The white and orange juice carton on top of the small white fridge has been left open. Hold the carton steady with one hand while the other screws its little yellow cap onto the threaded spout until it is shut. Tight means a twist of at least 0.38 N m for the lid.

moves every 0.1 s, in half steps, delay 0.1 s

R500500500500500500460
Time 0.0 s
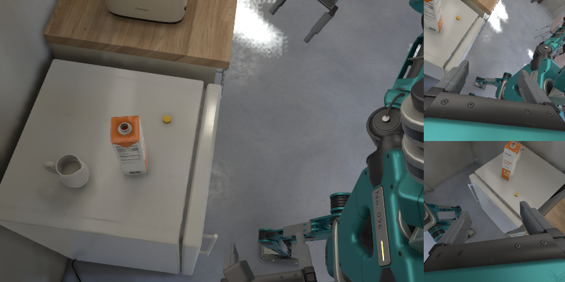C563 R557650399445568451426487565094e652642407 L533640275516562577593464510094e546657185

R489510496499504498460 L491510505501498502500
R473526491500512497460 L475526514505496506500
R453544486499522496460 L457542526509494508500
R438560483498530494500 L444556536511492511500
R430568482497534492500 L438564541513490513500
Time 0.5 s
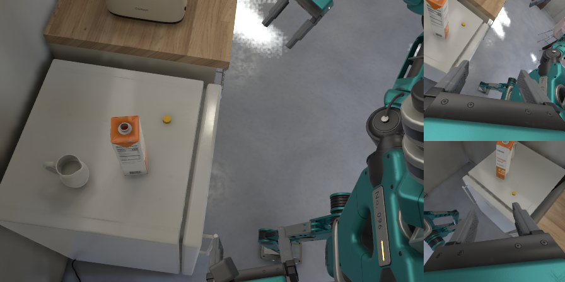C563 R550657397441569458434489574063e651641407 L526647280510559580594468511094e545660185

R428570480498534491500 L435564541514490515500
R430572482499534493500e457452493 L435564541514490515500
R430572482498536494500 L436562542514490515500
R429570484498536494500 L436560545514490515500
R430570486498536494500 L437562547514490515500
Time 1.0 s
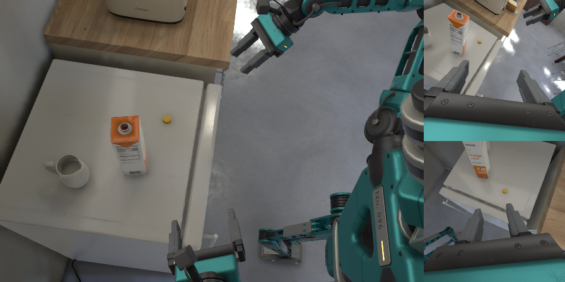C563 R530677391436573477461495592045e640630406 L508664292495549587596479517094e543672187

R430572486498534494500 L437560547514490515500
R433572486498534494500 L437558547513490513500
R440566488498530494500e384452446 L445550543511490511500
R453552491498524494500e404474456 L457540536510492510500
R463542496499520496500e423488466 L466530532509494508500
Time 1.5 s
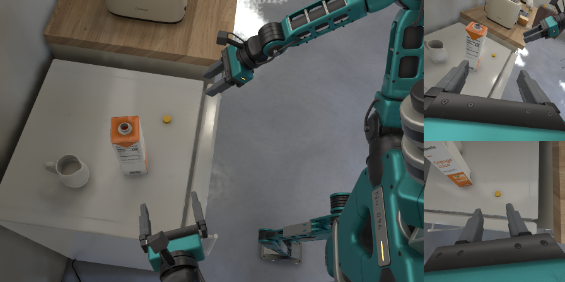C563 R512696388437578495490499600045e611613395 L492680304482536591597489523094e539684195

R465540494500518497500e435504482 L468528530506494508500
R461544495499520496500e438520498 L465532533506494508500
R458548498498524497500e437530504 L463534537509494508500
R456552499498524497500e434534503 L461534541510492510500
R450560498498528494500e428550508 L455536550511492511500
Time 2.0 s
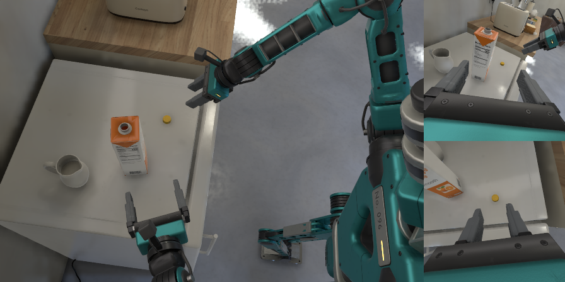C563 R501709387441580506510500599045e591616391 L482689314475528593596494528094e537691203

R443570502498532494500e424570514 L450540562511492511500
R448570505499526496500e437576517 L454536564509492508500
R458560508499514498500e452570517 L463524557505494506500
R469544506500506500500e470556516 L476514544
R478532504500502500500e482546516 L486510534501498502500
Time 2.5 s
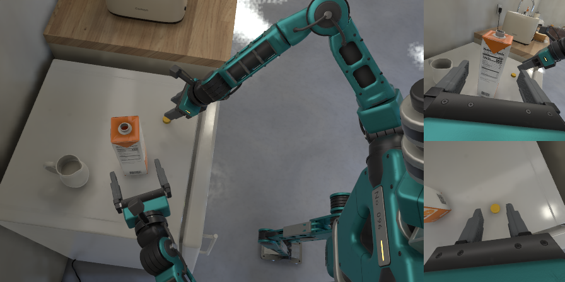C563 R488727387447583517530500595045e573633394 L470698330467518593594500533094e534699221

R488518504e493526511 L494506518
hold
L499498498
hold
R500502500500500500496 L500500503
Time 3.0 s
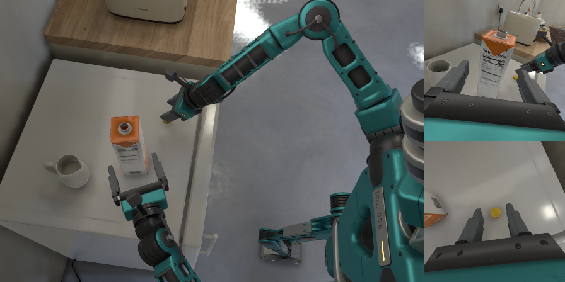C563 R486730388447583517531500595045e571639396 L469699333467517593594500534094e534700226

R496508501 L494504522500502500500
R491518502e492524506 L487508545
R487532503e490536510 L480514569
R487540505e484536502 L473516582
R490536503 L477516574500500500500
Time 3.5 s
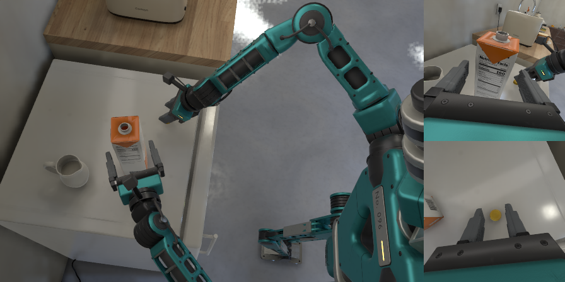C563 R484735388447583517531500595041e569644397 L465701345468517593594500533094e534699238

R494526499498500501500 L483512556
R497516500 L487506535500500500500
R500510500 L493506523
R500506500 L494504512
L498500504
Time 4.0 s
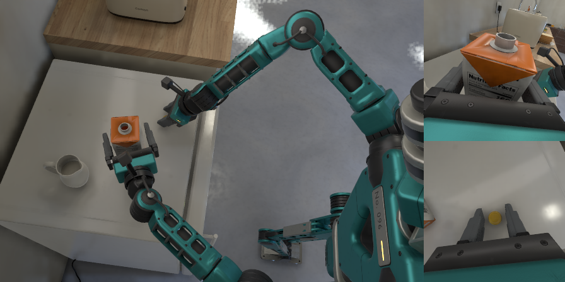C563 R483741389447583517531501595041e566649397 L462704357468517593595500532094e536694259

hold
hold
R500500500500500500494 L500502500500500500494
hold
hold
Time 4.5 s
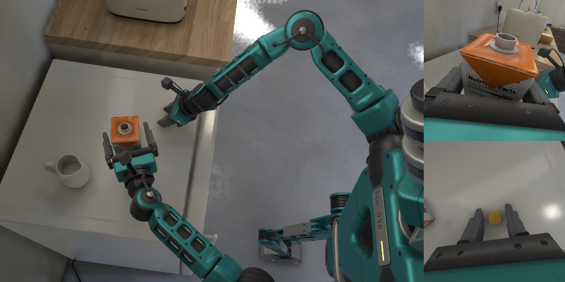C563 R483741389446583517531501595041e566649397 L462704357468517593595500532088e536694260

R500500500500500500494 L500500500500500500494
hold
R500500500500500500494 L500500500500500500494
hold
R500500500500500500494 L500500500500500500494
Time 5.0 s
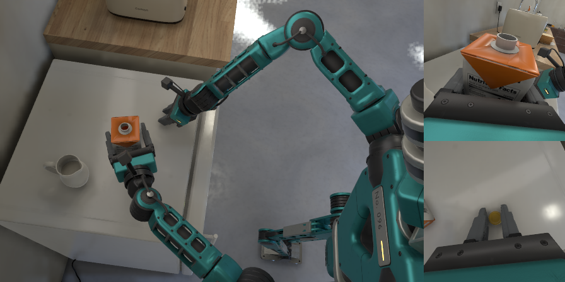C563 R483741389446583517531501595027e566649397 L461704357468517593595500532077e537694260

hold
hold
R502496499
R508480497 L501494502500500500494
R515458496 L503488500
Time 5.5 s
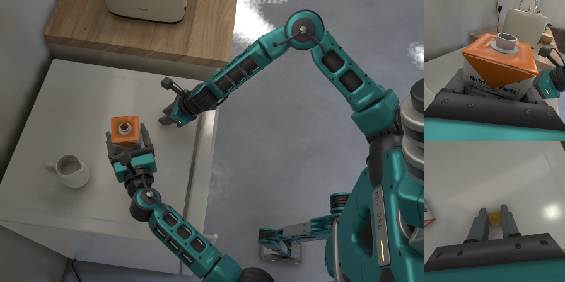C563 R483740388446583517531500595026e566648397 L461704357468517593595500532076e536694260

R527434492 L505482503
R537416486 L511476507
R543410484500498500500 L520478512503502500500
R546412481 L530484519
R547416479500498497500 L539488528500504500500
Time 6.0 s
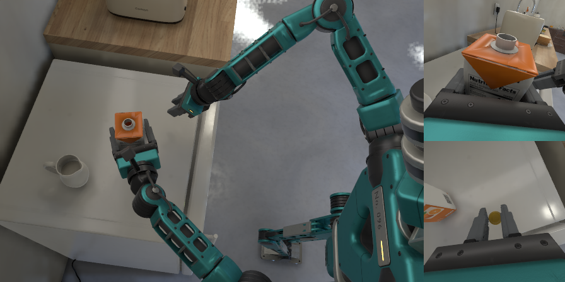C563 R492720385446582516530501595026e578637400 L465701359469517594595499532075e536694258

R548414477500496497500 L549490533
R547414476 L553494535500504500500
R547416476500498500500 L553498535500506500500
R546414474500498500500 L552498533500506500500
R542412472500498500500 L552496533500504500500
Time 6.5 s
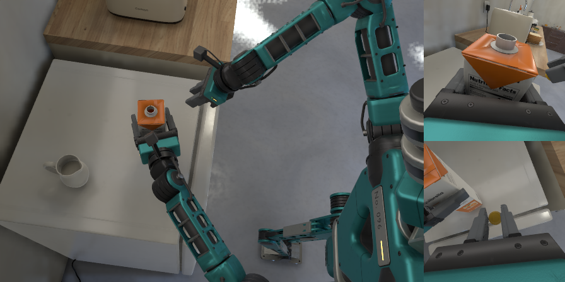C563 R505696379446583515527501596026e595627403 L478701369473517595596499528075e536696257

R527410473500498500500 L553496535500504500500
R509412475 L550498535500506500500
R473438488500498500500 L547498531
R443472502 L542498528500504500500
R441500508e452504487 L533498522
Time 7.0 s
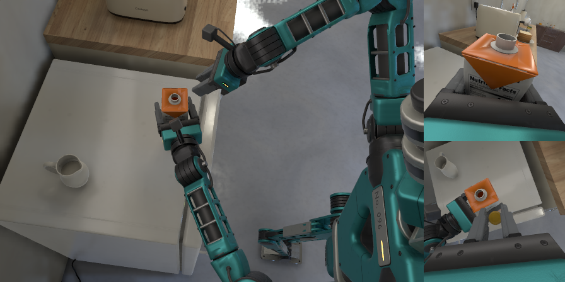C563 R505675374446583514526501597026e601621400 L492701378477517596597499524075e537695259

R456512509500500500500e460516498 L525498516500502500500
R475514507e474518505 L519496511
R488514504e486516508 L512496506498502501500
R496508501e495510507 L507496502
L503496500
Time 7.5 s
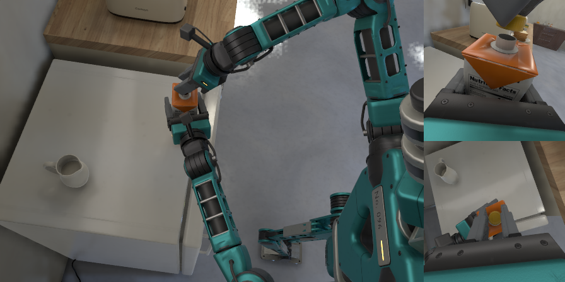C563 R496679375446583514525501597026e592624399 L497701382479518596598500522075e537694261

R502500499
hold
hold
hold
hold
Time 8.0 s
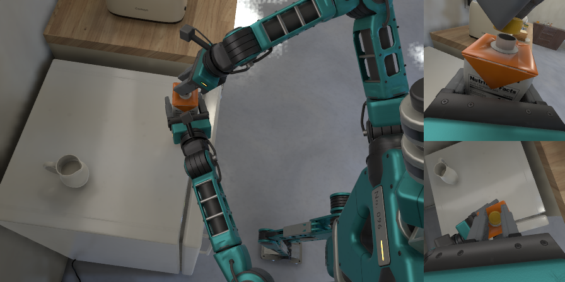C563 R496679375446583514525501597026e592624400 L497701382479518596598500522075e537694261

hold
R503498498
hold
hold
hold
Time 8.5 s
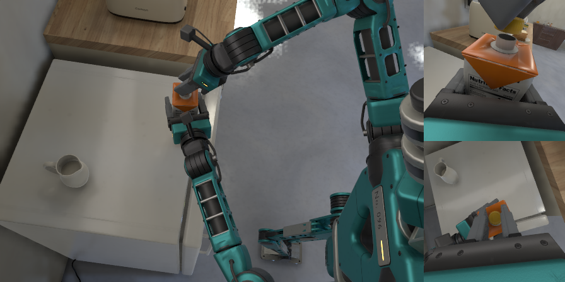C563 R496679375446583514525501597026e592624400 L497701382479518596598500522075e537694261

R503500498
R505502496
R503504498
R502506499
R502508499
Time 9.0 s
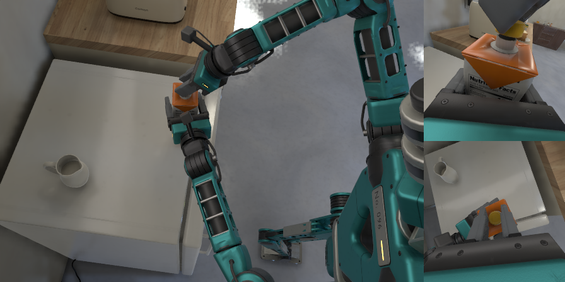C563 R497680375446583514525501597026e592624400 L497701382479518596598500522075e537694261

R502508499
R500506500
R500506500
L500496500502500499504
hold
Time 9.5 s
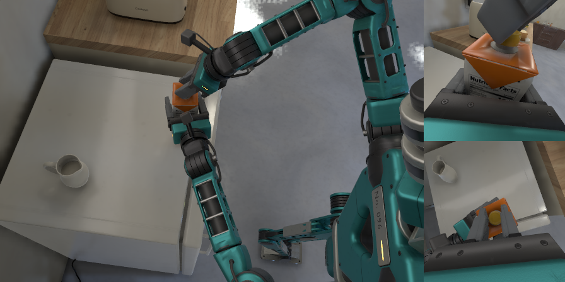C563 R497682375446583514525501597026e592624400 L497701382479518596598500522075e537694261

hold
hold
hold
hold
R502498499500500500514
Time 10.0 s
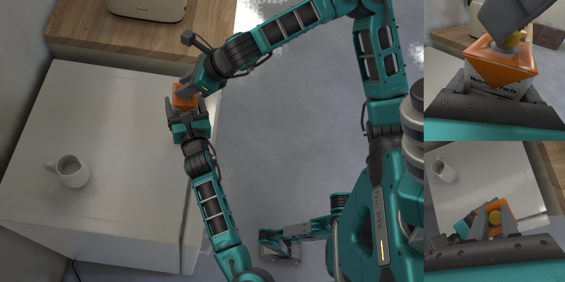C563 R497682375446583514525500597026e592624400 L497701382479517596598500522074e537694261

hold
hold
hold
hold
hold
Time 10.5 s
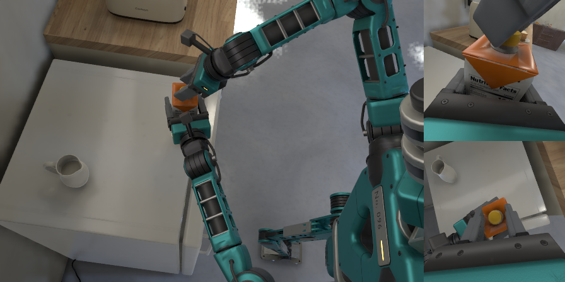C563 R497682375446583514525500597040e592624400 L497701382479517596598499522074e537694261

R503500500499500496500
R503502500496500485500
R502504499494498477500
R503504498492498471500
R506504498493500468500e460510485
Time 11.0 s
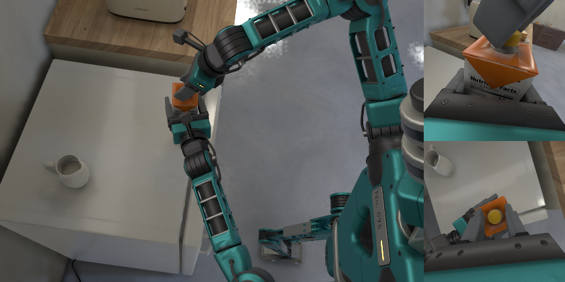C563 R497682375458590511525500597040e589624398 L497701382479517596598499522074e537694261

R506502498493500468500e456518486
R506502498491500466500
R506502498491500466500e454514477
R506500498494500469500
R506502498493500472500
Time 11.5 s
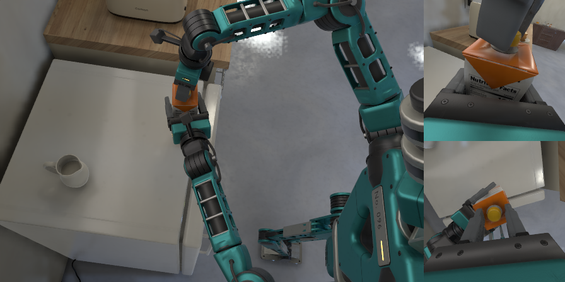C563 R498683375489599503525500597040e577628393 L497701382479517596598499522074e537694261

R503500498495486481500
R502498499498460491500
R503498500500432497500e495514507
R502500499501410502500
R500500500501398502500
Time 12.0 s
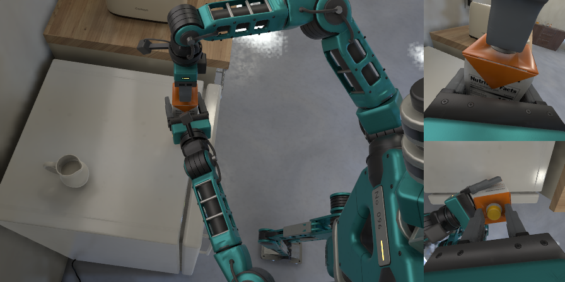C563 R499683374501600500486500599040e571631390 L497701382479517596598499522074e537694261

R500498500500396500500
R502500499500396500500e497518510
R502500499500394500500
R500498500500394500500
R500498500500394500500
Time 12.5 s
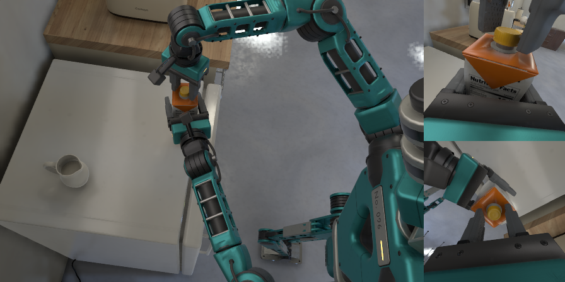C563 R499684374500600500409500541040e570635392 L497701382479517596598499522074e537694261

R503498500500394500500
R503498500500394500500
R502500499500394500500
R500500497500394500500e495514507
R502500499500406500500
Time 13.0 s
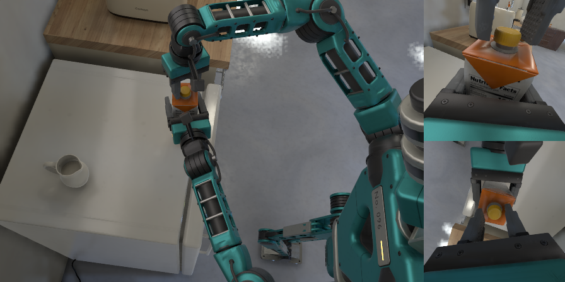C563 R499683374500600500418500443040e570637393 L497701382479517596598499522074e537694261

R500500500500428500500
R500498500500454500500
R502498499
hold
hold
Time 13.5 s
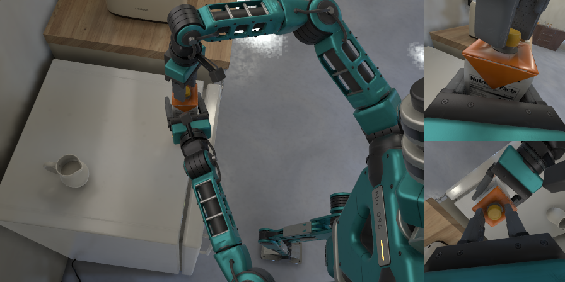C563 R499683374500600499453500412040e569639394 L497701382479517596598499522074e537694261

hold
R502498499500500500460
hold
hold
hold
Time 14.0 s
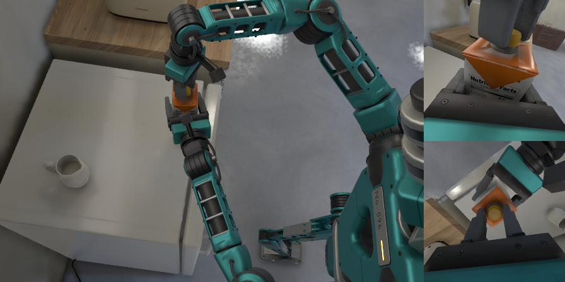C563 R499683374500600499452500412029e569638394 L497701382479517596598499522074e537694261

hold
hold
R500500500500512500500
R500500500500532500500
R500500500501558502500
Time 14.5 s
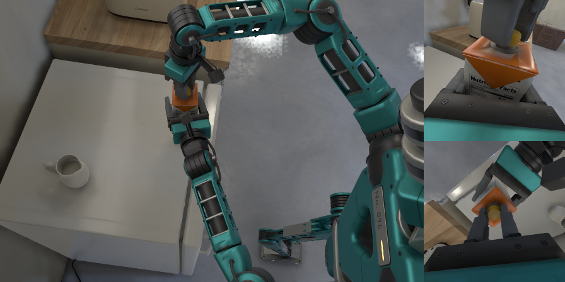C563 R499683374501600499446500416026e569638394 L497701382479518596598499522074e537694261

R502498499501584502500
R502500499500598500500
R500500500500602500500
R500500500500602500500e501492494
R502498499500602500500 L502494499
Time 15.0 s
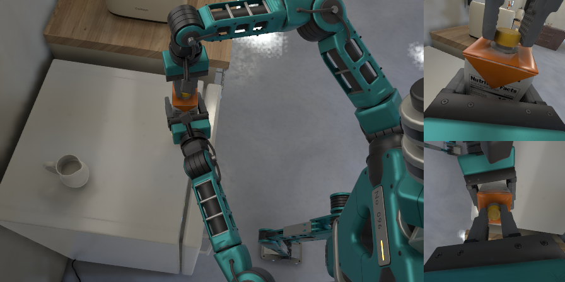C563 R499684374501600500401500485026e570635393 L497701382479518596598499522074e537694261

R502500499501604502500
R502500499501604502500
R500500500500602500500e502492496
R500500500498602501500
R500500500500604503500
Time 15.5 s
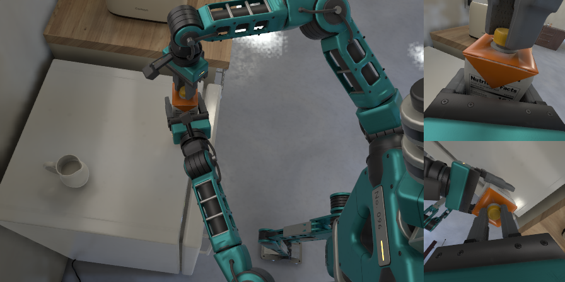C563 R499684374501600500433501574026e570632391 L497701382479518596598499522074e537694261

R500500497501604502500e502494496
R499500498501602502500e500502500
R500500500501602502500e501502502
R500498500500602503500e502500503
R500498500500604503500e502498503
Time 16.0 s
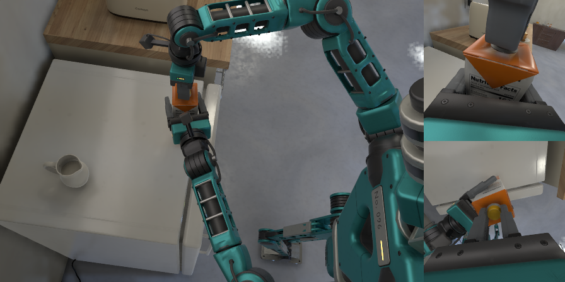C563 R499684374501600500525500597026e571631390 L497701382479517596598499522074e537694261

R500500500501604502500e501498502
R499500498501602502500e501500502
R499500498501602502500e503500500
R500500500501604502500e503500500
R500500500501596502500e504500502
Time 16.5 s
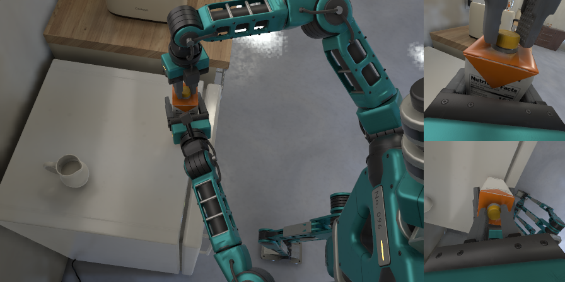C563 R499684374501600500595499532026e571630390 L497701382479517596598499522074e537694261

R500500500501582502500e502500503
R500500500502568503500
R500500500502556503500e501500502
R497498500501546502500 L499496498500498500500
R497500502501534502500
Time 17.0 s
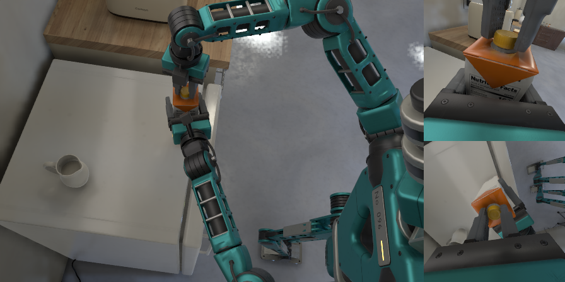C563 R499684374502600499594498466026e571630390 L498701382480517596598499520074e537695261

R497500502502522503500
L497496502
hold
hold
R502498499500500500500
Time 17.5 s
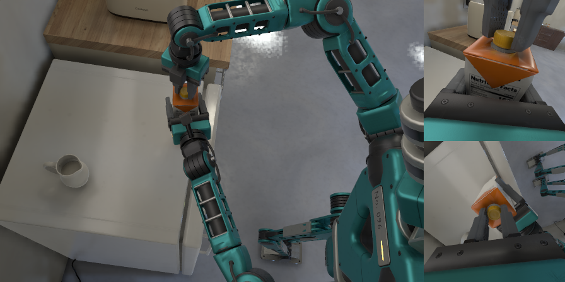C563 R499684374502600499590498456026e571630389 L498701382480517597598499520074e537695261

hold
hold
hold
R502498499500500500500
hold
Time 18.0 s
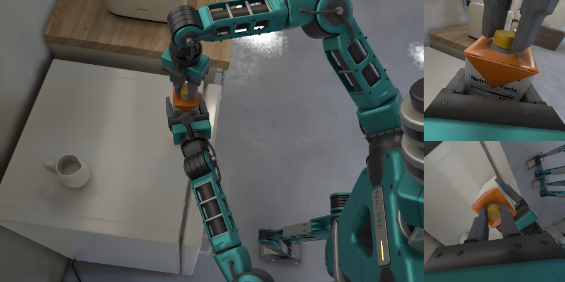C563 R499684374502600499590498457026e571630389 L498701382480517596598499521074e537695261

hold
hold
R502498499500502500516
hold
hold
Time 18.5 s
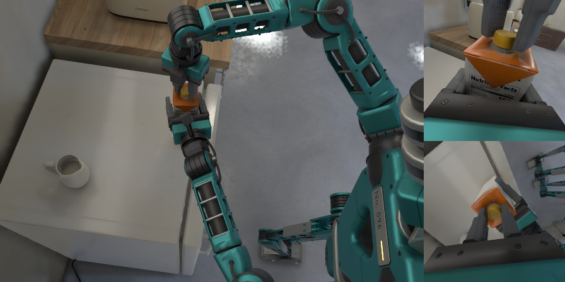C563 R499684374502600499590498457033e571630389 L498701382479517596598499521074e537694261

hold
hold
R500490500502502503500
R500476500502502506500e508496504
R504466499505494509500e513492507 L494494492
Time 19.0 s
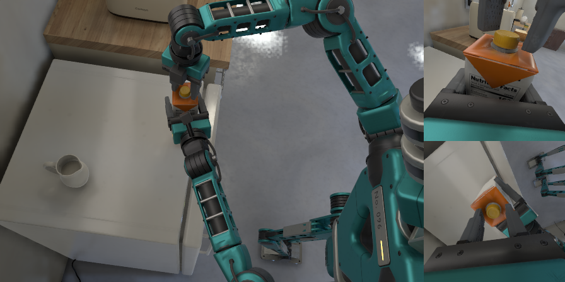C563 R499682374500600500590500456042e571630389 L497701382479517596598499522074e537694261

R507464499507484509500e521486507 L483492485500498500500
R515466496509480511500e526482510 L465492474500496500500
R521470494510478513500e535484516 L452490464501494502500
R525478493510478513500 L439492454500492503500
R529484492510478513500 L426490448498492501500
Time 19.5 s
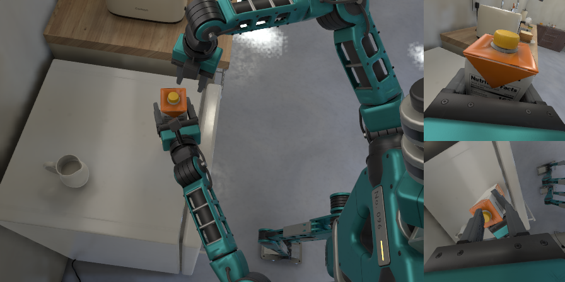C563 R503674374489599507595512472042e578626392 L488700376475517595597500525074e536694259

R531488491510478513500 L422492446500492500500
R534492491510478513500 L424494445501492502500
R534496491509478511500 L429496449501492502500
R533498490509478511500 L440498456500492500500
R533500490510478513500 L455500469
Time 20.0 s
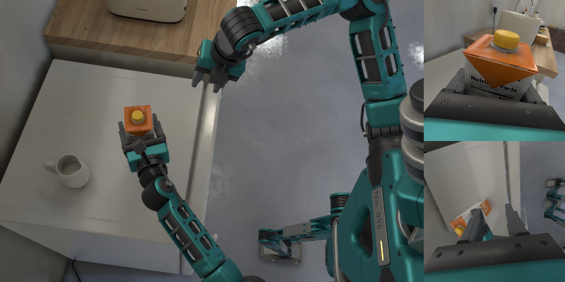C563 R511672371475596512596526494042e589624398 L467700361468517593595501533074e535695256

R534500491510478513500 L470500478500498500500
R534500491509478511500e534516527 L484502490
R533502490509478511500e531520527 L495504497
R531502491509480511500 L500506500
R527502492507484509500 L502506499
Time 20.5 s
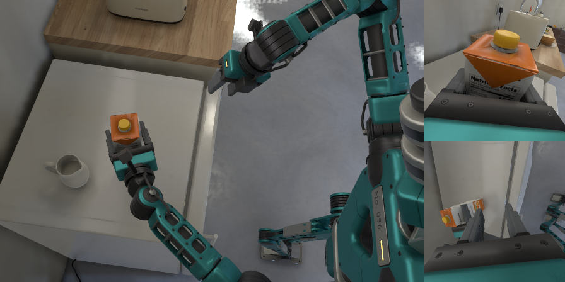C563 R520672369461591514591536518042e599628405 L461702357467517593594501534074e536693258

R521502494505488506500 L502504499
R516502495504490505500 L502504499
R512500496502494503500 L502502499
hold
hold
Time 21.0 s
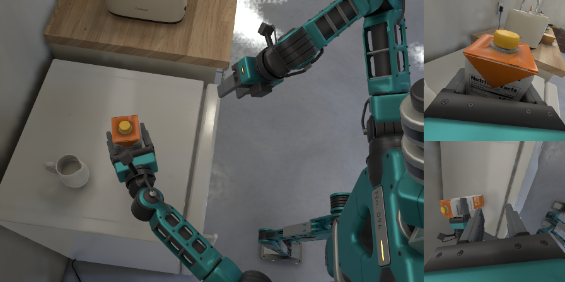C563 R525672367455588514587540528042e605631409 L462703357466517593594501534074e536694258

R500500500
R500500500
hold
R498500501
hold
